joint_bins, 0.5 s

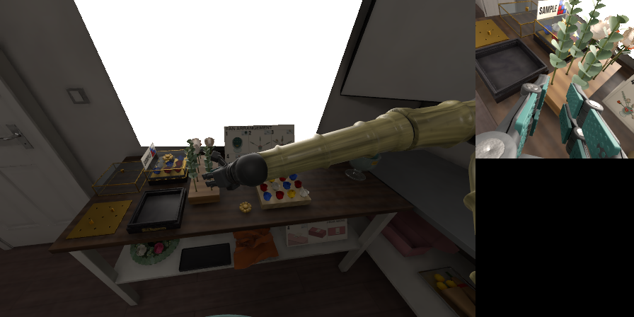R joints 119 27 72 132 51 41 -101, 569 180 1010, 46 66 -59, 81 -59 -2, 26. Torso joints 527. Base. Camera 138 13 1395, 82 13 -55, 16 -99 0

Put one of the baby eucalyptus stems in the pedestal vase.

86 142 115 111 63 99 110 59 128 128 128 128
